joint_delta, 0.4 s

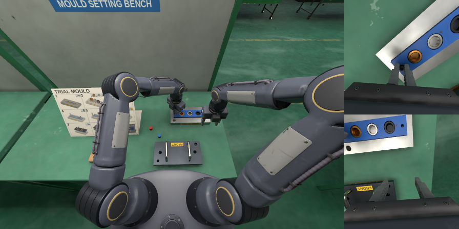R joints -7 22 -1 114 -26 49 24, 403 -200 151, 0 0 -100, 0 -100 0, 64. L joints -17 65 12 71 -35 58 2, 544 -24 57, 0 0 -100, -69 -72 0, 11. Torso joints 578. Base. Head 0 54. Camera 47 -1 732, 58 0 -82, 0 -100 0

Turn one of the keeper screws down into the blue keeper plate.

L549513588499417532054489 E499499
